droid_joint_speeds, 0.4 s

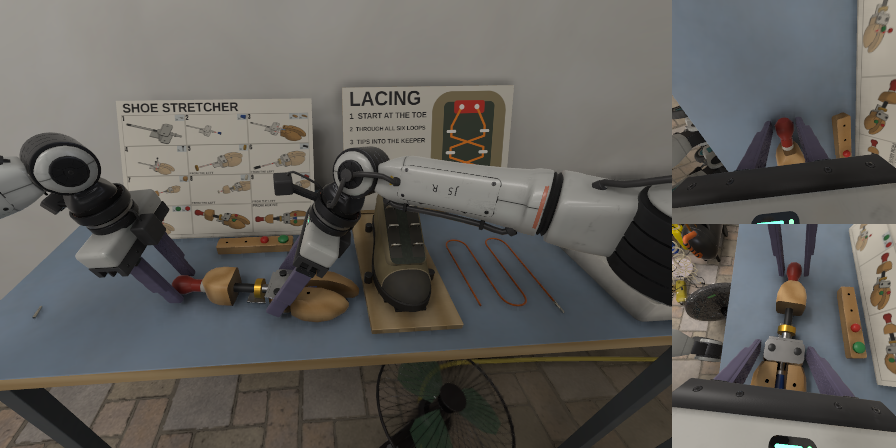R joints 93 7 -96 69 -69 59 -33, 514 128 31, -1 50 -87, 100 1 0, 84. L joints 81 63 -75 100 87 -83 -54, 510 312 29, 20 -15 -97, 98 2 20, 43. Torso joints 241. Base. Head 4 36. Camera 158 7 426, 81 6 -58, 8 -100 0

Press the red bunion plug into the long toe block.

[0.31, 0.10, 0.11, 0.13, 0.09, 0.27, 0.13, 0.35, 0.34, -0.17, -0.01, -0.35, 0.12, -0.44, 0.03, 0.66, 0.002, 0.000, 0.000, 0.000, 0.00, 0.00]
